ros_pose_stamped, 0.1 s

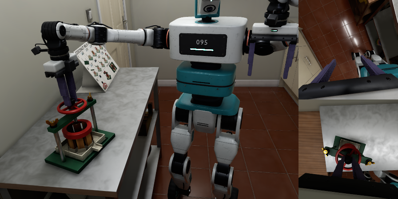R 566 -396 234, 0 0 -100, -100 -8 0, 28. L 294 265 302, 0 0 -100, 0 -100 0, 101. Base. Camera 1177 232 641, -80 -39 -46, -41 91 -7
right_pose: {position: {x: 0.5664, y: -0.3959, z: 0.2337}, orientation: {x: 0.736, y: -0.676, z: 0.000, w: 0.001}}
right_gripper: {position: 0.0282}
left_pose: {position: {x: 0.2936, y: 0.2647, z: 0.3024}, orientation: {x: -1.000, y: 0.000, z: -0.002, w: 0.002}}
left_gripper: {position: 0.1008}
base: {forward: 0.0000, left: 0.0000, turn_left: 0.000}

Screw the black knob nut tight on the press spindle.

right_pose: {position: {x: 0.5664, y: -0.3960, z: 0.2339}, orientation: {x: 0.558, y: -0.830, z: 0.000, w: 0.000}}
right_gripper: {position: 0.0171}
